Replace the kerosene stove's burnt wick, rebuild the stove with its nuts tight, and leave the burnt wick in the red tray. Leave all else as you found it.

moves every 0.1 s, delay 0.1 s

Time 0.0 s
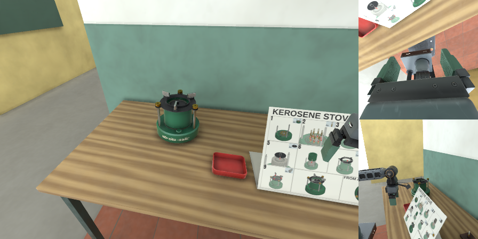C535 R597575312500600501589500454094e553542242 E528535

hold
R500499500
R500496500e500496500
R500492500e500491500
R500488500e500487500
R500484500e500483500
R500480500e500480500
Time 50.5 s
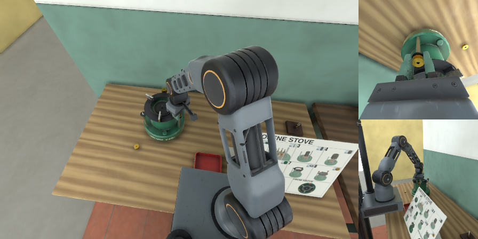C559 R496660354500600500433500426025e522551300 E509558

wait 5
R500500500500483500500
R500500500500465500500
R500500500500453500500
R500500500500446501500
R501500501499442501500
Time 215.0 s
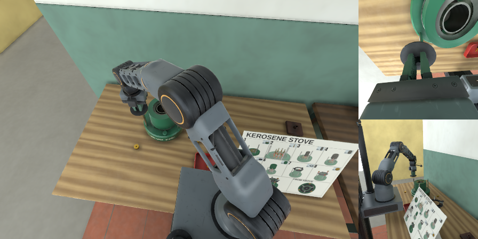C559 R454648358500600500600500494013e504562301 E509558

R545505520500500500500
R535504515
R523502510
R511500505
hold
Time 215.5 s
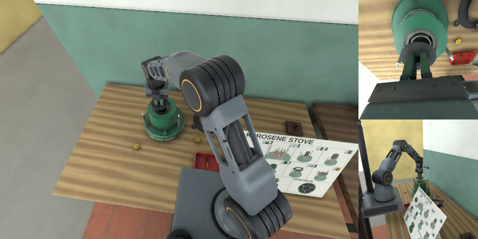C559 R475651367500600500600500494013e513559305 E509558

hold
R500500500
hold
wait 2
R501511499
R501522499
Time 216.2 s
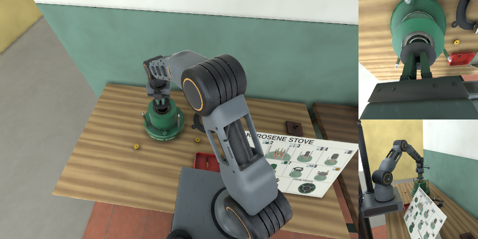C559 R475651367500600500600500494013e513559305 E509558

R500524499
R500519499
R501514499
R501510500
hold
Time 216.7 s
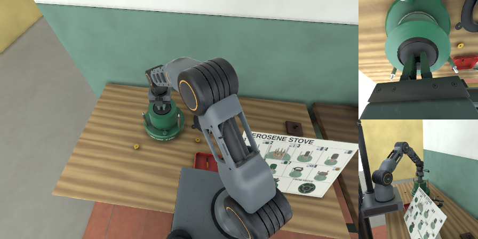C559 R476662367500600500600500494013e511564308 E509558

hold
R500502500499499500519
hold
R500502499500500500500
hold
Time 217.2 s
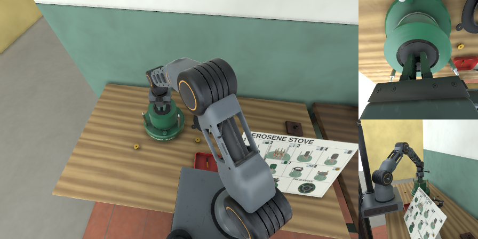C559 R476663367500600500600500494018e511564309 E509558

R500499500
hold
hold
hold
R500487500500500500538
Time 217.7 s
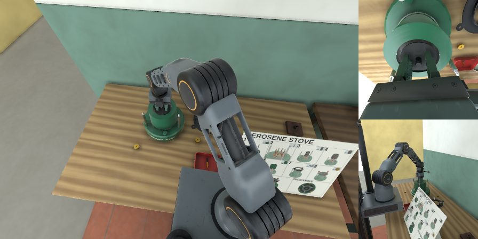C559 R476663367500600500600500494032e511564309 E509558

R503476500
R514475500
R527483501
R540493502
R548502502
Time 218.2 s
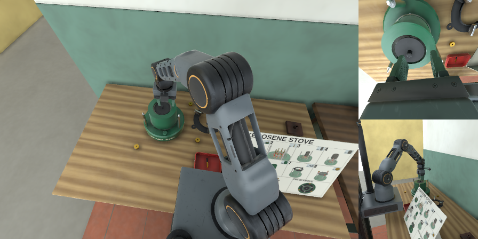C559 R484653367500600500600500494057e516558305 E509558

R551508501
R550513501
R549517501
R548520501
R546524501
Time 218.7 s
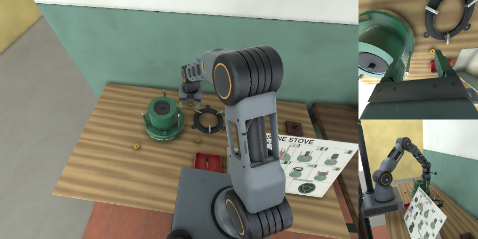C559 R512660368500600500600500494070e528555307 E509558

R543528501
R540532501
R537536501
R531540501500500500500
R524542500
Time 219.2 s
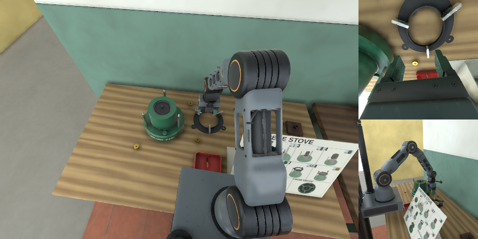C559 R535680369500600500600500494070e539564317 E509558

R514535500
R506524500
R501512500
R500504500
hold
